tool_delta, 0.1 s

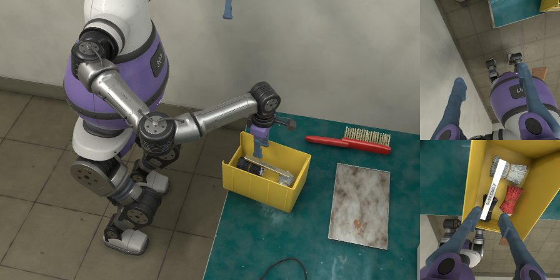R 141 1283 1158, 0 100 0, -44 0 -90, 35. L 57 1041 1562, 0 100 0, -24 0 -97, 100. Camera 1423, -1 73 68, 100 1 0

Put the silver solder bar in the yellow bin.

R486503457500499500532 L500500500
